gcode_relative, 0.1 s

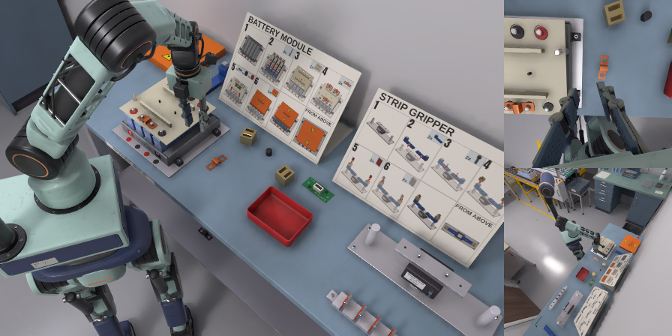R 199 -334 1016, 0 0 -100, -68 -74 1, 35. Base. Camera -651 -237 1914, 58 -17 -80, -30 -96 0

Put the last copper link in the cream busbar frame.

G91 G1 X-6.5 Y-7.0 Z-3.6 A0.1 B-0.1 C-4.4 S35.0
